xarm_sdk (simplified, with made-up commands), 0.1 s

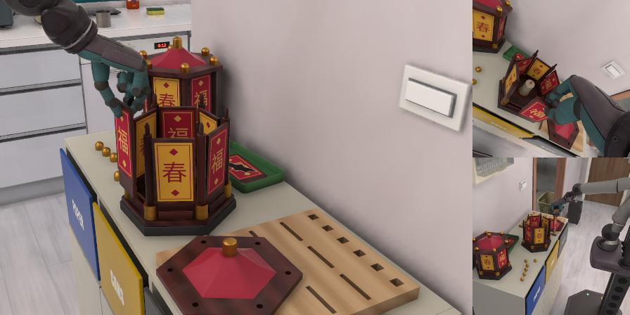R 441 -21 1148, 6 2 -100, 100 -4 6, 1, tips 15 37 124, 24 53 126, 7 54 125, -10 43 56, -22 42 51. Base. Camera 155 -830 1450, 48 77 -42, 85 -52 2
arm.set_servo_cartesian([440.6, -20.8, 1148.0, 176.8, -1.2, 88.0])
arm.set_gripper_position(8)
arm.move_thumb(15.0, 37.1, 124.0)
arm.move_index(23.8, 52.6, 126.0)
arm.move_middle(7.1, 53.6, 125.0)
arm.move_ring(-10.1, 42.5, 56.0)
arm.move_little(-21.8, 41.9, 50.6)
base.move(0.0, 0.0, 0.0)

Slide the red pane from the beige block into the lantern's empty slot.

arm.set_servo_cartesian([442.2, 20.3, 1134.5, 175.8, -1.9, 88.4])
arm.set_gripper_position(0)
arm.move_thumb(16.9, 51.8, 119.0)
arm.move_index(21.7, 44.3, 122.7)
arm.move_middle(5.6, 46.1, 121.2)
arm.move_ring(-10.3, 42.8, 55.8)
arm.move_little(-21.3, 41.4, 51.4)
